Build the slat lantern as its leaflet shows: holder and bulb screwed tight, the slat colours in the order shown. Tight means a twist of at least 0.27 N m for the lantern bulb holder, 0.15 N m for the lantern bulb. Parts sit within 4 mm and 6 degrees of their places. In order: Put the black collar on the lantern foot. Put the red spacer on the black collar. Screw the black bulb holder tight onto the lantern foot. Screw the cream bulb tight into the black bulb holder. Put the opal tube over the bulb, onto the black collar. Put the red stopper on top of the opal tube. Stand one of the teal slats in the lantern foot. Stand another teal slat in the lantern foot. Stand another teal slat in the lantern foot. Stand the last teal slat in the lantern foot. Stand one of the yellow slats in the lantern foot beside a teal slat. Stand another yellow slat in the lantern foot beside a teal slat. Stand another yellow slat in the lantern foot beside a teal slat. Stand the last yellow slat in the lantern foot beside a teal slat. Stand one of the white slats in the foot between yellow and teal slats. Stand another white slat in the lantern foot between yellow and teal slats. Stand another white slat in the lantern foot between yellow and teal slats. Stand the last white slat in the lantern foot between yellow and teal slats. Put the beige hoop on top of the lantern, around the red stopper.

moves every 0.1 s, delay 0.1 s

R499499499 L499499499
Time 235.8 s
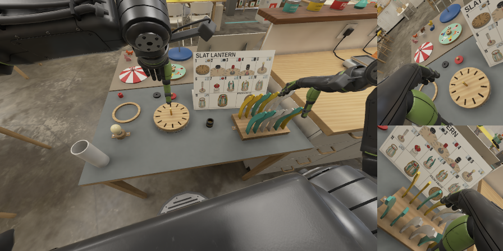C555 R598586337500600500473500596096t515488623i521606624m504606625r487607622l472604602e620589262 L483564331501600500527499404096t515512623i521394624m504394625r487393622l472396602e414520287 E485554

R499496499 L499496499
R499488499e500491500 L499489498e501490500
R500480498e500482499 L500481498e501481501
R499477498e499478499 L499477499e501477501
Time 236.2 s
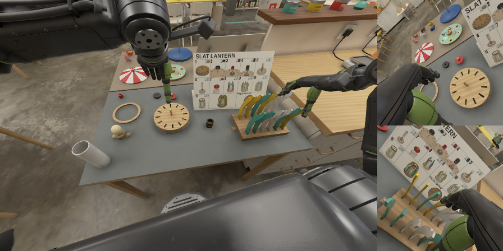C555 R598586337500600500473500596096t515488623i521606624m504606625r487607622l472604602e620590262 L483563331501600499527499404096t515512623i521394624m504394625r487393622l472396602e414521287 E485554

R499481499e499481498 L499481499e501480501
R499486499e499487499 L499487499e501486501
hold
hold
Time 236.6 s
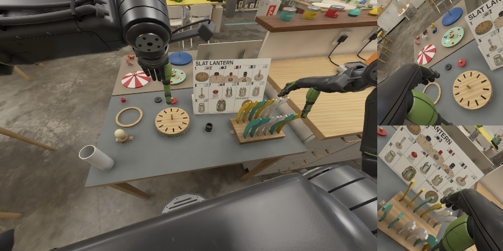C555 R598587337500600499473501596096t515488623i521606624m504606625r487607622l472604602e620590262 L483564331501600499527499404096t515512623i521394624m504394625r487393622l472396602e414520287 E485554

hold
hold
L499498498
E506499
E527493
